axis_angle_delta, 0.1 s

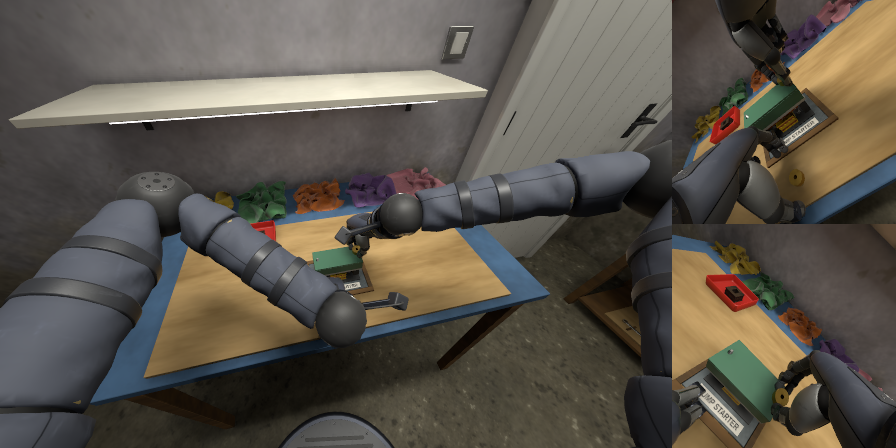R 508 -70 121, 0 0 -100, 93 38 0, 17, tips 15 31 124, 24 63 125, 6 63 125, -10 43 56, -22 41 51. L 378 -10 56, 0 0 -100, -98 -18 0, 68, tips 15 -5 124, 24 -88 126, 7 -88 126, -10 -40 66, -22 -40 59. Base. Head -2 43. Camera 133 -3 566, 73 -2 -69, -3 -100 0

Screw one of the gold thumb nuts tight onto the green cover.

right position: 0.0 0.0 0.0; rotation: 0.00 0.00 -1.00 26.0; gripper: 0.2; thumb: 0.1 1.7 -0.6; index: -0.2 -1.0 -0.4; middle: 0.0 -1.2 -0.5; ring: 0.0 -0.1 0.0; little: 0.1 -0.1 0.0
left position: 0.0 0.0 0.0; gripper: 6.8; thumb: 0.0 0.0 0.0; index: 0.0 0.0 0.0; middle: 0.0 0.0 0.0; ring: 0.0 0.0 0.0; little: 0.1 0.0 -0.1
base: 0.0 0.0 0.0
